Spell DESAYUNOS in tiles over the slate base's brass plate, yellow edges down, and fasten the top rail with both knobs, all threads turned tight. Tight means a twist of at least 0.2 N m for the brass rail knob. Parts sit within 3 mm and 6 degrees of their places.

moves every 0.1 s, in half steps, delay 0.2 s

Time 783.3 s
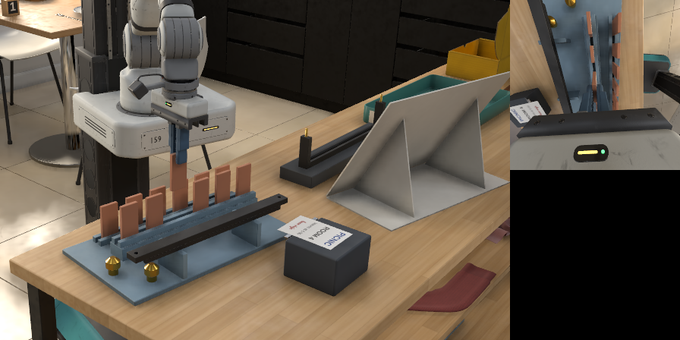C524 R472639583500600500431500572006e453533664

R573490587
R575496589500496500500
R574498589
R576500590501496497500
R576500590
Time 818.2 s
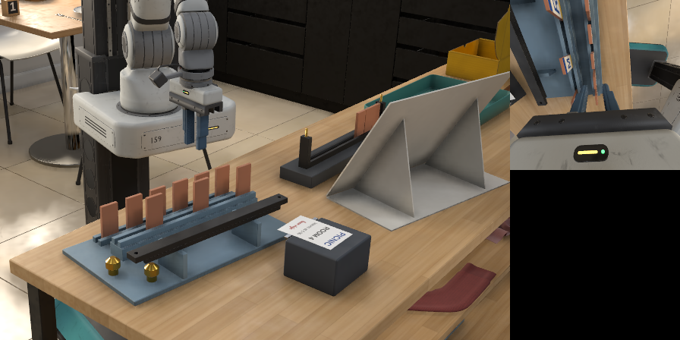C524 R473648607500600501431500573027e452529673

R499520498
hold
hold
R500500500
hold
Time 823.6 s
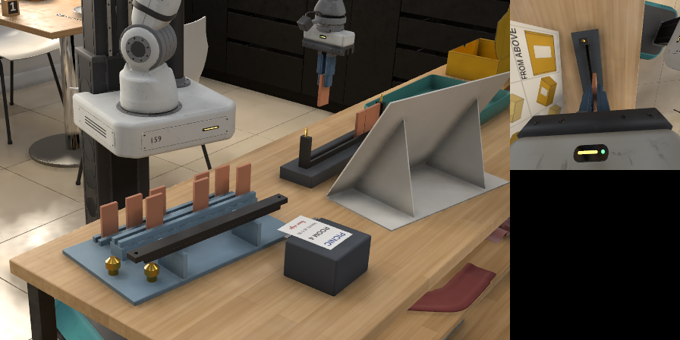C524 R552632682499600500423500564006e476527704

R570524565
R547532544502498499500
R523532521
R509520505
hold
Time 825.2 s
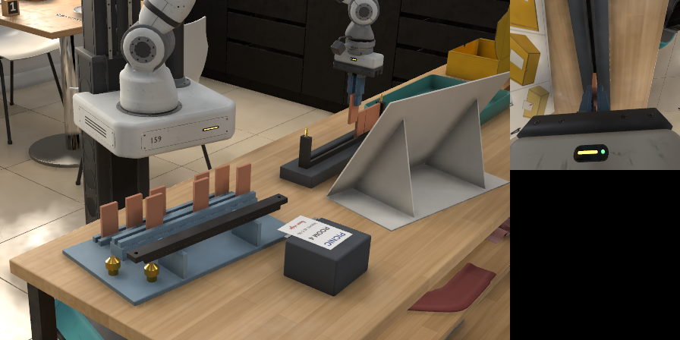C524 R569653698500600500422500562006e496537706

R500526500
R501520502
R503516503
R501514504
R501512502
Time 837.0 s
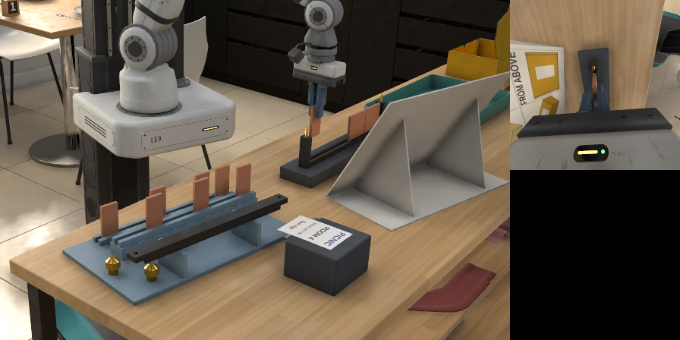C524 R542650663500600499422501562006e480530694

R499540498
R497528499
R497522499
R497516497
R496514495
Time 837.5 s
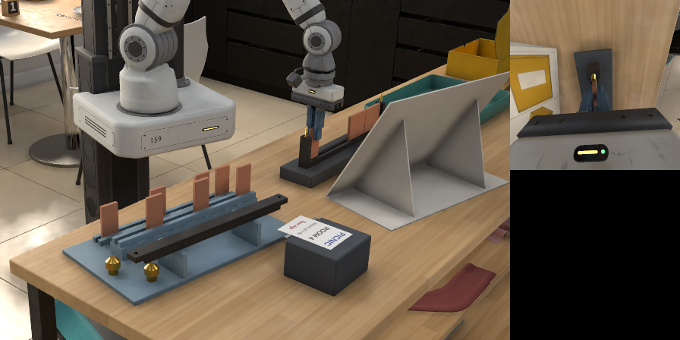C524 R542661663500600499422501562006e485533691

R497512497
R499510498
hold
hold
hold
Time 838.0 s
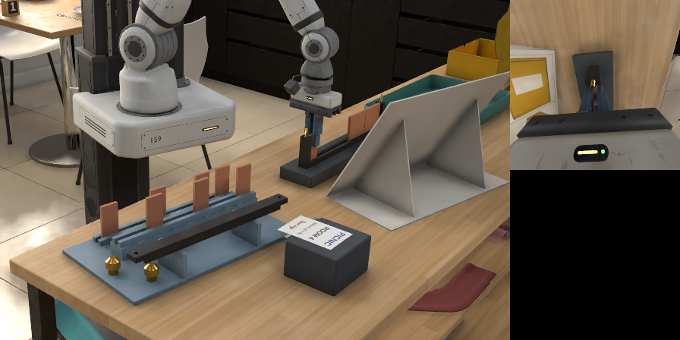C524 R541664662500600499422501562006e487534690

R499504498
R499502496
hold
hold
R499500498
hold
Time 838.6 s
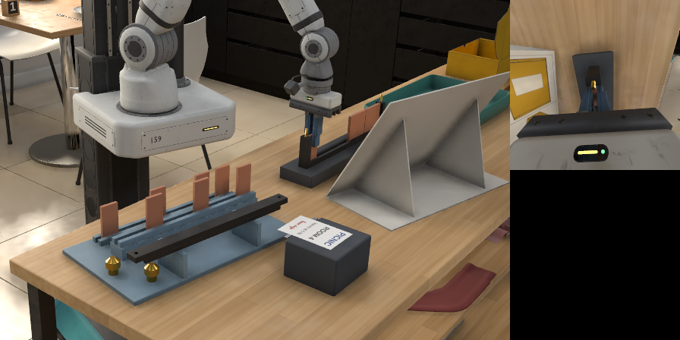C524 R541664662500600500422500562006e486534690

hold
hold
R500502500498500501518
hold
hold
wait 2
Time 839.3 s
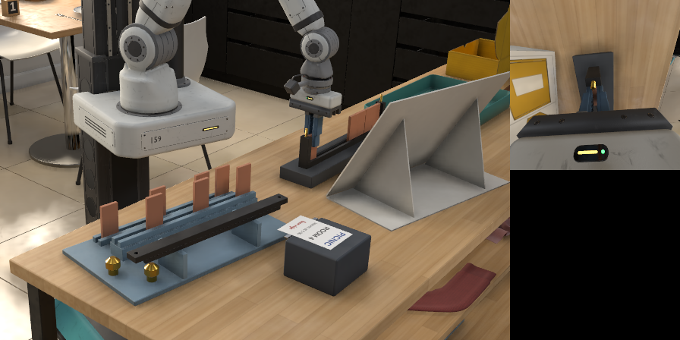C524 R541664662500600499422501562015e487534690

hold
hold
hold
R500478500
R498456501
R495430498
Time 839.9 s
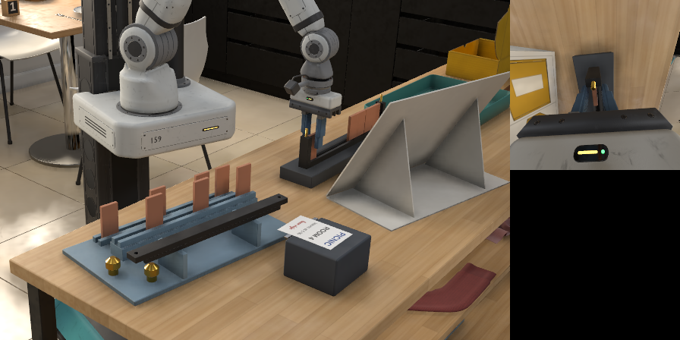C524 R541663662500600499422501562024e486534690

R487420490500500500503
R464430469
R437452449503502501500
R418476433503506501500
R411490427
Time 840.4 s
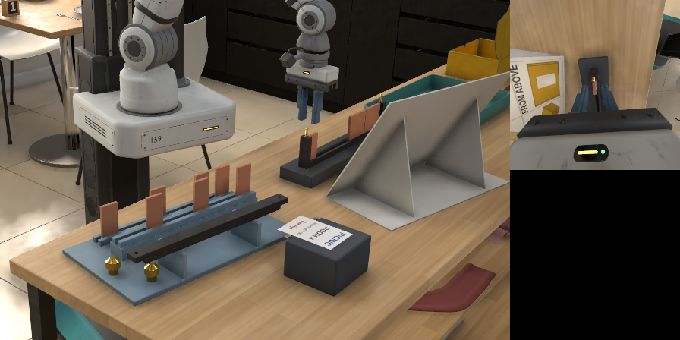C524 R534646656500600499422501563027e472527693

R409498426498504501500
R408500424498504501500
R408500424500506500500
R410500424501506502500
R410500424
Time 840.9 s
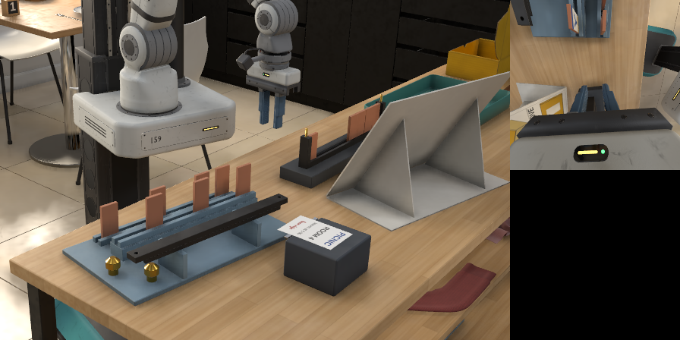C524 R511645637501600500425501566027e462525689

R410502424499504503500
R408502424498506501500
R407500422
R409500422500504500500
R409502422501504502500
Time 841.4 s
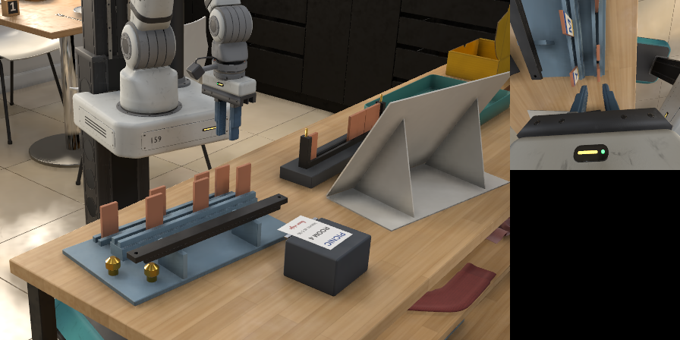C524 R488645618500600500428500569027e456526682

R410504424501506502500
R411508425498506501500
R417520430498504501500
R427534439
R454540460501502502500
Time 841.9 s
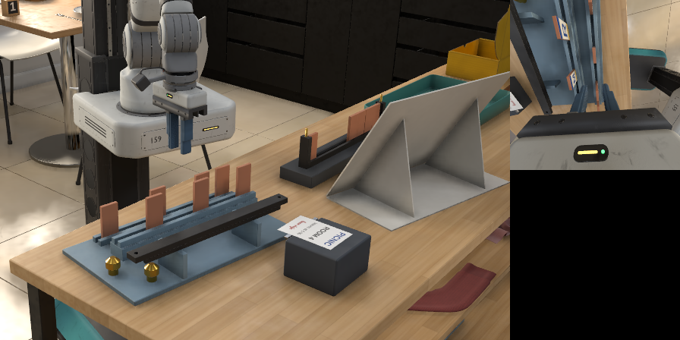C524 R465646599501600500431500572027e450530671

R483538483
R499524496
R500510500498500501500
hold
hold
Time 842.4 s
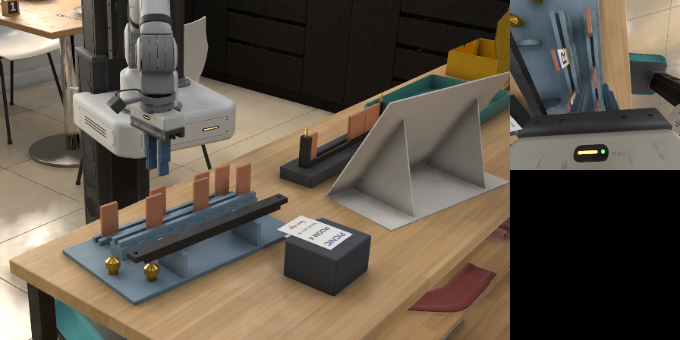C524 R459654593500600500431500573027e448533663

hold
R500520500
R500540500
R500556500
R500560500
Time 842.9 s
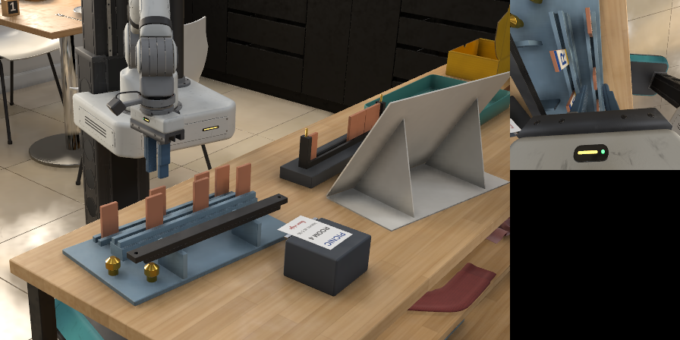C524 R459657593500600500431500573027e449535661

R500554500
R500542500
R500522500
hold
hold
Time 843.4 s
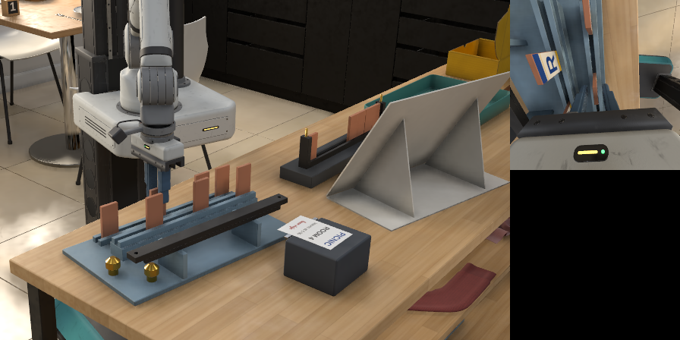C524 R459669593500600500431500573027e450539654

R500498500500500500473
hold
hold
hold
hold
hold
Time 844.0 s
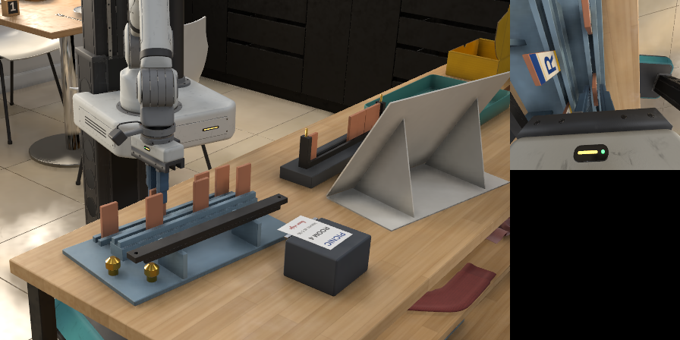C524 R459669593500600500431500573008e450539654

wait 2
R500488500
R500472500
R500450500
R500436500
R500420500
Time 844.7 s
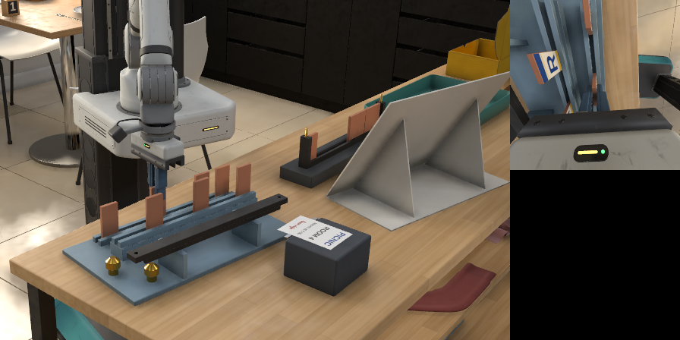C524 R459666593500600500431500573006e449537657

R499410503
R499404503
R503406503
R523420519
R545438538500498500500
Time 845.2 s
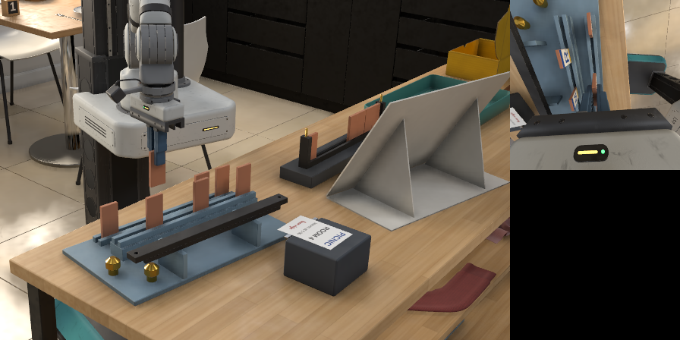C524 R459644594500600500431500573006e447530670

R569464561500496500500
R582484571500496500500
R587496575500496500500
R590500576502496499500
R590500576502496499500
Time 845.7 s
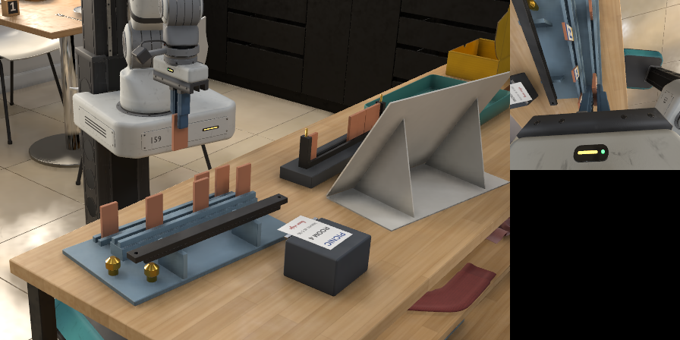C524 R474633606499600499430500571006e450525684

R588500577502496499500
R588500577499496498500
R588502577499496498500
R590500576501496497500
R590500576502496499500
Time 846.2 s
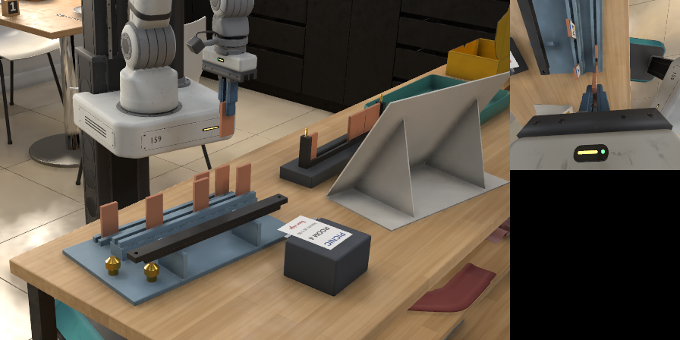C524 R497632626499600499427500569006e454523693

R590502576502494499500
R590502576
R592502576501496497500
R592500576501496497500
R590502576500496500500
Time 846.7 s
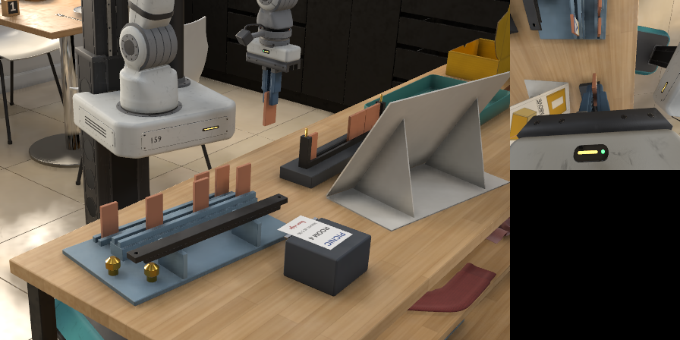C524 R519632646499600500425500566006e460523697

R589506575500496500500
R586514572502496499500
R577522564501496497500
R554528543
R528528523
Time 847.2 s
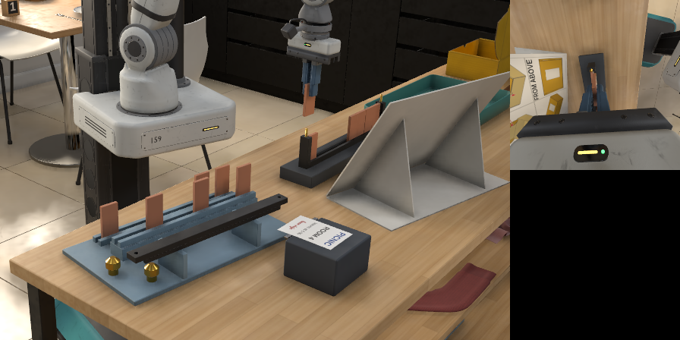C524 R542634665499600500422500563006e471526699

R512518508
R503508503
hold
hold
hold
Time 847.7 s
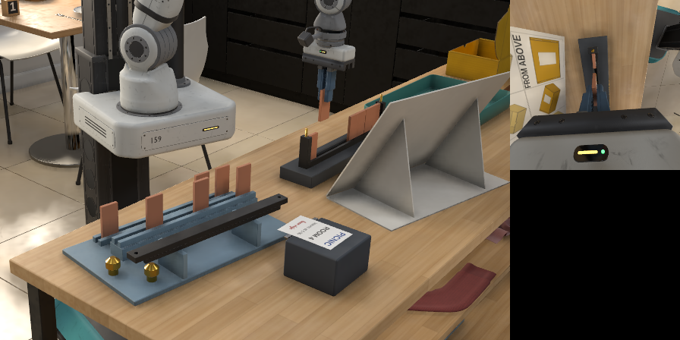C524 R547639670500600500422500562006e475527699

R500514500
R498532501
R498548501498500501500
R500556500
R500562500
R500562500
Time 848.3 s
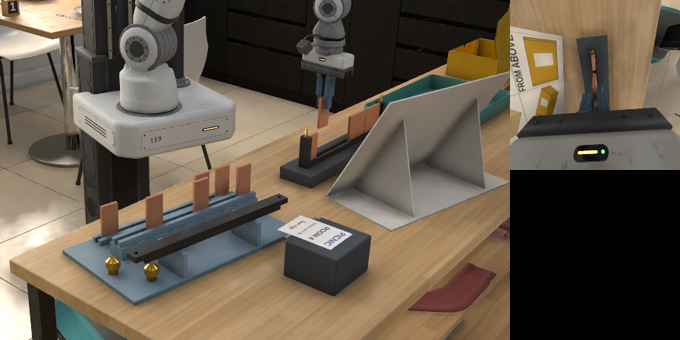C524 R547646670500600499422501562006e480529697

R498552501
R498538501
R497528499
R499520498
R497516499
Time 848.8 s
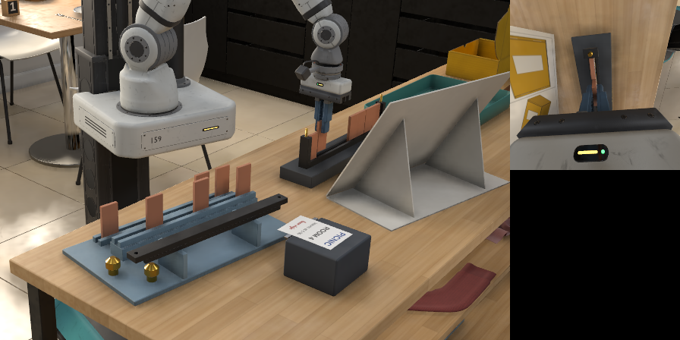C524 R547659670500600499422501562006e487533694

R499514498
R499512496
R499510498
hold
R500502500
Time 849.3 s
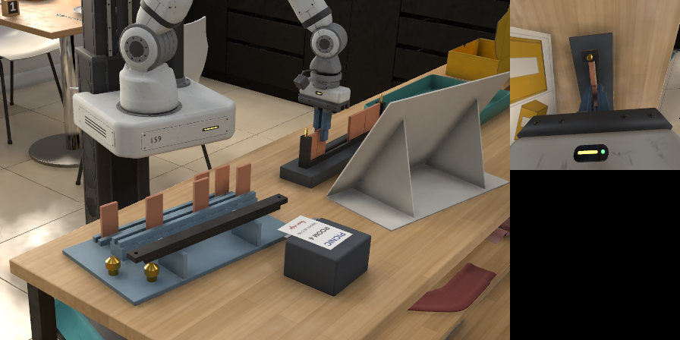C524 R547663669500600499422501562006e489535693

hold
hold
R500502500500500500518
hold
hold
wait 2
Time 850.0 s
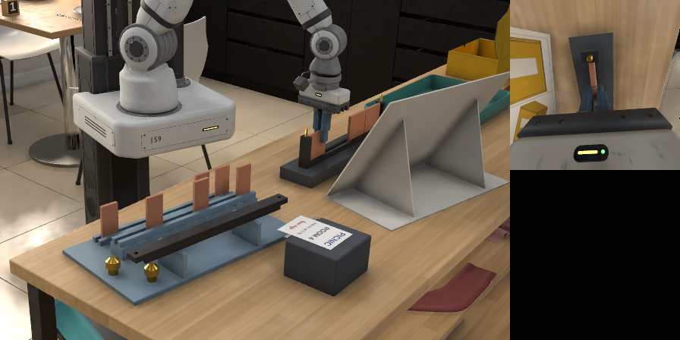C524 R547664669500600499422501562014e489535693

hold
hold
hold
R500482500
R500462500
R497436499
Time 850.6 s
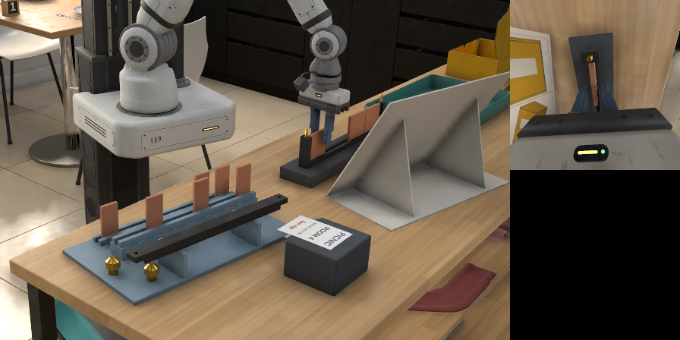C524 R547663669500600499422501562024e489534693

R491424495500500500503
R472430479500502500500
R450446460500504500500
R431468443501506502500
R421484434501506502500
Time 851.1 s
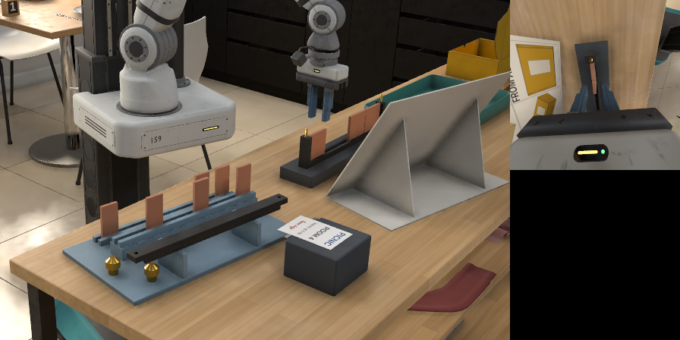C524 R541647665500600499423501563027e476528696

R415496432500506500500
R415498430500506500500
R415500430500506500500
R415502430501506502500
R415500430501506502500
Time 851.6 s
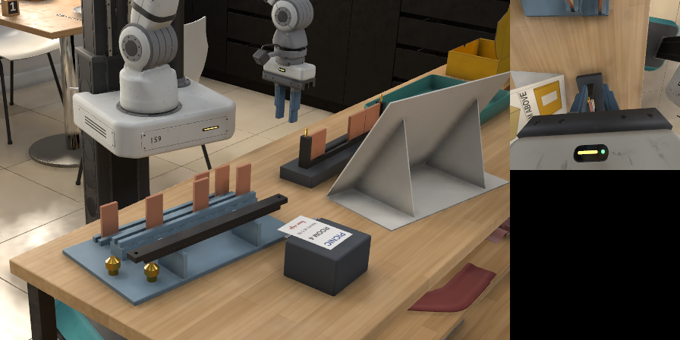C524 R520645648501600500426500567027e465525693

R415500432500506500500
R415504432498506501500
R417510431498508501500
R426522437
R438534447501504502500
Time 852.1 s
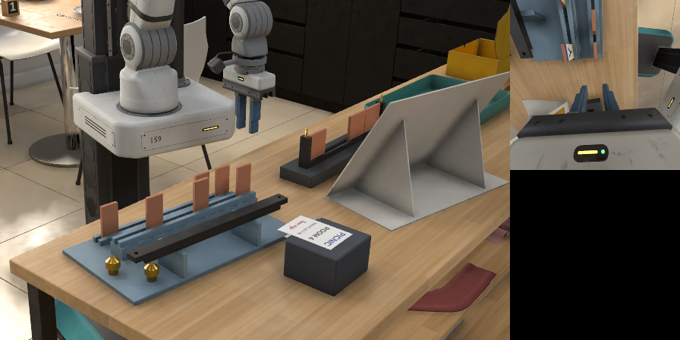C524 R499646630501600500430500572027e458525687

R462538470
R485534489
R499522498498500501500
hold
hold
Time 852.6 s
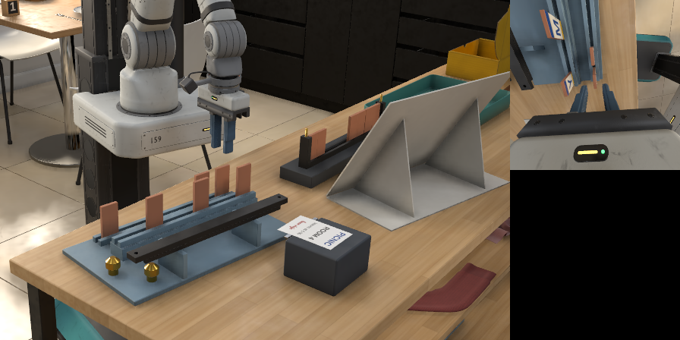C524 R490653623500600500432500573027e459527679

hold
hold
R501520502
R503540501
R504556500
R504560499
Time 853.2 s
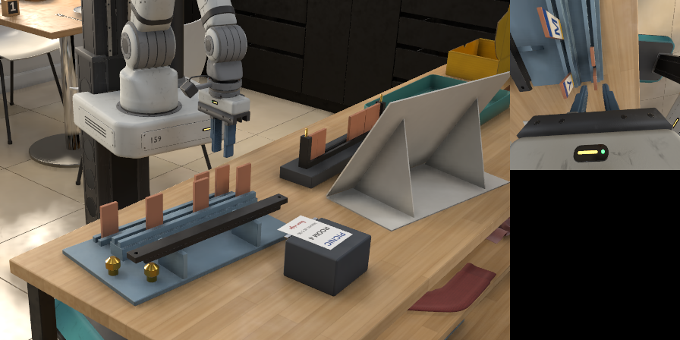C524 R490657623500600500432500573027e460529677

R501554502
R501540502
R500522500
hold
hold
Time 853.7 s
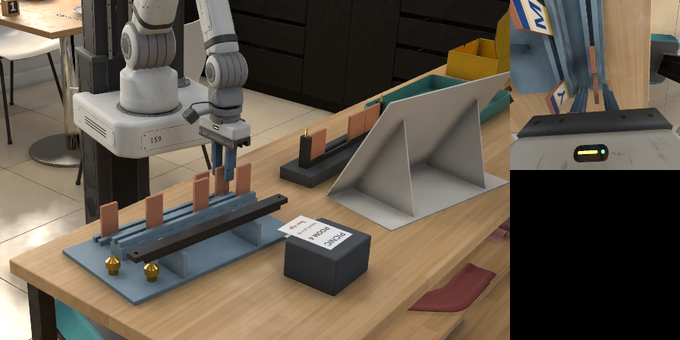C524 R491669623500600500432500573027e465533669

R500498500500500500473
hold
hold
hold
hold
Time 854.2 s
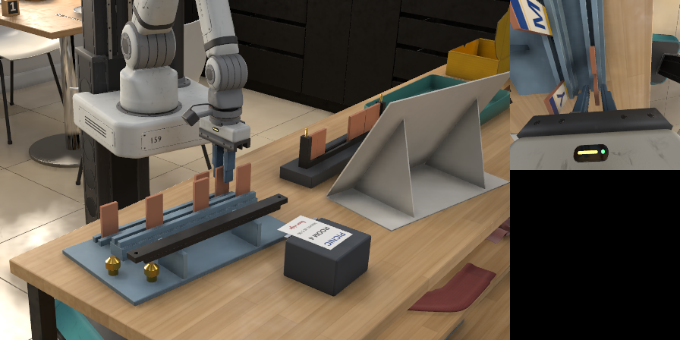C524 R491669622500600500432500573012e465533669

hold
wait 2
R500488500
R500472500
R500450500
R500432500
